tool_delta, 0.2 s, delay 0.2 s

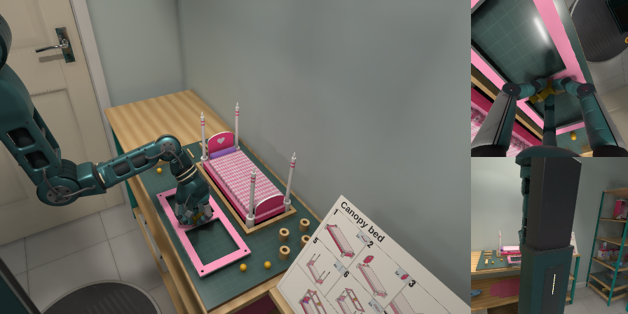R -103 737 636, -1 100 0, -87 0 50, 13, tips 0 -14 152, 12 7 151, -14 8 152. Base. Camera 790, 1 62 78, 100 -2 0

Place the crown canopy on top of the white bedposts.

R500500491500500500487t500506497i494497497m509495495 B500500500
